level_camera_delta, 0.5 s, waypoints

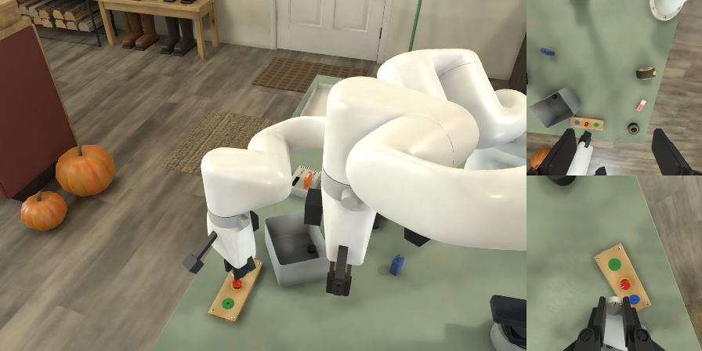R -79 720 572, 1 100 0, -66 0 75, 21. L 99 509 408, 0 100 0, -23 0 -97, 89. Camera 841, -2 64 77, 100 3 0

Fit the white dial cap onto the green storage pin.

R477556481499500501491 L500500500
